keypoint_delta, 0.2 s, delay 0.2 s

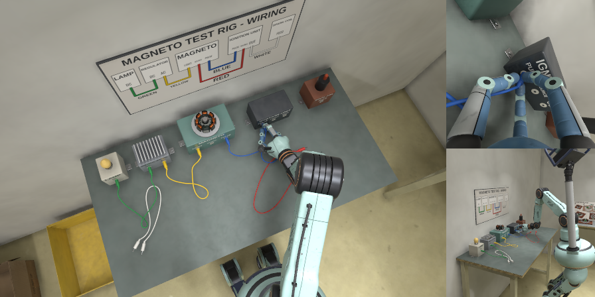R 177 1141 467, -40 38 83, 71 -45 54, 7, tips 0 -11 145, 11 5 146, -11 5 146. Base. Camera 2003, 1 95 32, 100 -1 0

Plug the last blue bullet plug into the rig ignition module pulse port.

R500500500487509489513492509t500490502i507505501m493506501 B500500500
